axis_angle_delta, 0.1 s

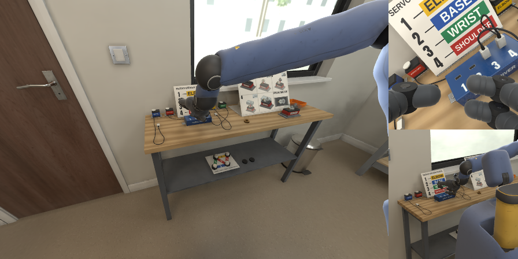R 782 -17 111, 83 16 -53, -17 -83 -52, 27, tips 0 -25 159, 15 23 161, -15 24 160. Base. Head -2 32. Camera 144 -7 397, 84 -3 -53, -4 -100 0

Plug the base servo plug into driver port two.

position: -0.9 2.0 0.6; rotation: 0.64 0.55 -0.53 20.9; gripper: 2.7; thumb: 0.0 0.0 0.0; index: 0.0 0.0 0.0; middle: 0.0 0.0 0.0
base: 0.0 0.0 0.0
